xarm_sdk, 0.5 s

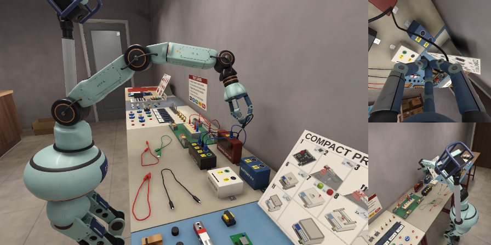R 658 -279 256, 16 -47 -87, 21 -84 50, 5, tips 0 -14 147, 9 3 145, -8 2 144. Base. Camera 235 -915 499, 25 91 -33, 96 -27 -1
arm.set_servo_cartesian([658.3, -279.1, 256.1, 150.0, -2.3, 15.1])
arm.set_gripper_position(29)
arm.move_thumb(0.0, -14.0, 146.9)
arm.move_index(8.7, 3.1, 145.0)
arm.move_middle(-7.9, 2.1, 144.5)
base.move(0.0, 0.0, 0.0)

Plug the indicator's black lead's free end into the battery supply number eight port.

arm.set_servo_cartesian([706.5, -298.5, 194.8, 140.2, -1.1, 15.8])
arm.set_gripper_position(0)
arm.move_index(-0.2, 1.8, 140.9)
arm.move_middle(0.4, 0.9, 140.5)
base.move(0.0, 0.2, 0.0)
